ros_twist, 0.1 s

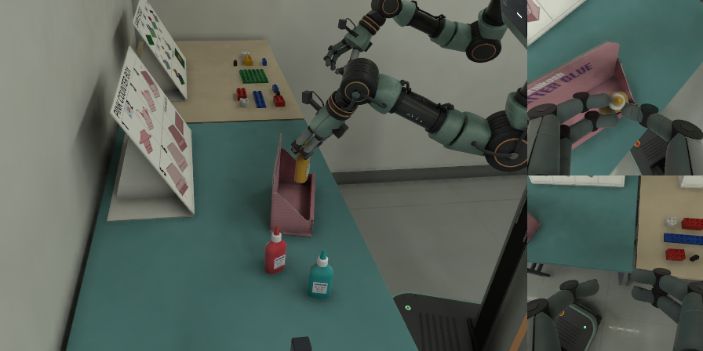R 500 -251 1026, 54 30 -78, 48 -88 -1, 36, tips 0 -27 129, 12 26 131, -12 26 130. L 525 160 974, 42 -26 -87, -49 -87 2, 7, tips 0 15 130, 12 -14 131, -12 -3 128. Base. Camera 445 1146 1525, 15 -83 -53, -98 -20 3

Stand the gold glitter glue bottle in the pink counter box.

right_twist: {linear: {x: 0.000, y: 0.000, z: 0.000}, angular: {x: 0.00, y: 0.00, z: 0.00}}
right_gripper: {position: 0.036}
right_thumb: {thumb_x: 0.000, thumb_y: 0.000, thumb_z: 0.000}
right_index: {index_x: 0.000, index_y: 0.000, index_z: 0.000}
right_middle: {middle_x: 0.000, middle_y: 0.000, middle_z: 0.000}
left_twist: {linear: {x: 0.027, y: -0.009, z: -0.094}, angular: {x: 0.00, y: 0.00, z: 0.00}}
left_gripper: {position: 0.000}
left_thumb: {thumb_x: 0.000, thumb_y: 0.000, thumb_z: 0.000}
left_index: {index_x: 0.000, index_y: 0.000, index_z: 0.000}
left_middle: {middle_x: 0.000, middle_y: 0.000, middle_z: 0.000}
cmd_vel: {linear: {x: 0.000, y: 0.000}, angular: {z: 0.00}}
